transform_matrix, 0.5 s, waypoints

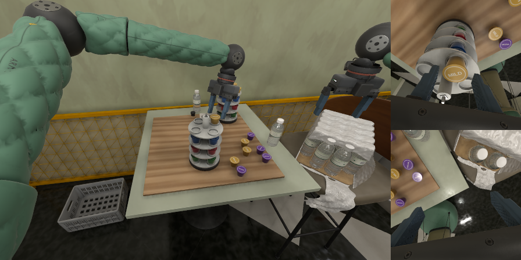R 670 -399 301, 0 0 -100, 0 -100 0, 110. L 706 1 247, -25 18 -95, -58 -81 0, 55. Base. Camera 149 9 566, 80 11 -59, 14 -99 0
right matrix: 1.000 0.000 -0.002 0.670 0.000 -1.000 -0.001 -0.399 -0.002 0.001 -1.000 0.301; gripper: 0.110
left matrix: 0.772 -0.584 -0.250 0.706 -0.555 -0.812 0.182 0.001 -0.309 -0.001 -0.951 0.247; gripper: 0.055
base: 0.000 0.000 0.000

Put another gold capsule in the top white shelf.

right matrix: 1.000 0.000 -0.001 0.669 0.000 -1.000 -0.001 -0.400 -0.001 0.001 -1.000 0.301
left matrix: 0.817 -0.546 -0.185 0.732 -0.533 -0.838 0.119 -0.055 -0.219 0.001 -0.976 0.232
